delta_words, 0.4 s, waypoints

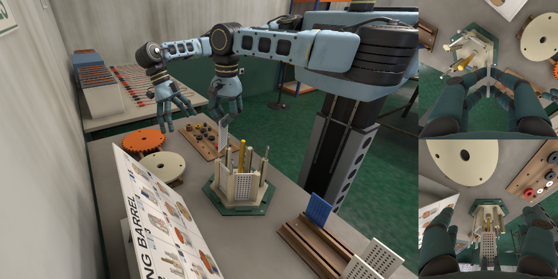R -104 331 638, 36 91 -21, 50 0 87, 112, tips 19 -66 131, 19 66 131, -19 66 131, -19 -66 131. L 44 290 559, 0 100 -1, -87 1 49, 0, tips 19 8 129, 19 -7 130, -19 -7 131, -19 7 131. Base. Camera 538, 0 54 84, 100 1 0

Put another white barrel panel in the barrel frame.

R away 1t500500500i500500500m500499500r500500500 L down 15 near 1 tipaway 0t500474482i500538468m500540467r500460467
